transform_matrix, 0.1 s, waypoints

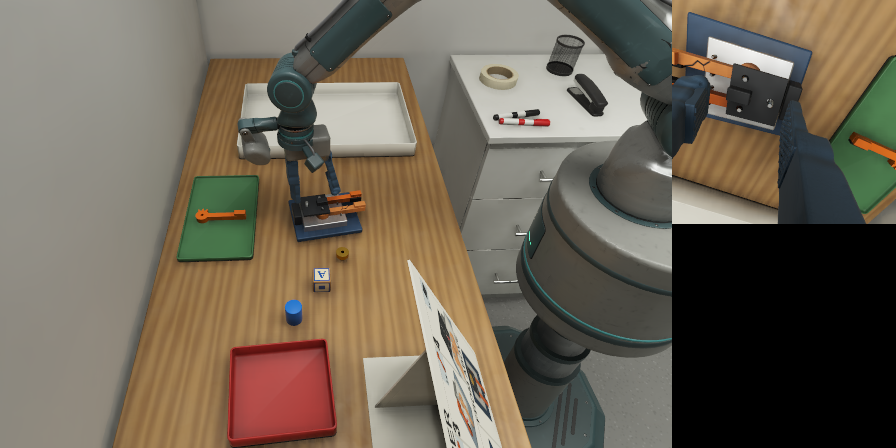R 627 175 84, -1 0 -100, 80 60 -1, 63. Base. Camera 282 788 736, 27 -63 -73, -91 -42 3
matrix: -0.603 0.798 -0.006 0.627 0.798 0.603 -0.001 0.175 0.002 -0.005 -1.000 0.084; gripper: 0.063
base: 0.000 0.000 0.000

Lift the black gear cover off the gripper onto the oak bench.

matrix: -0.603 0.798 -0.003 0.628 0.798 0.603 -0.002 0.175 0.000 -0.004 -1.000 0.083
base: 0.000 0.000 -0.001
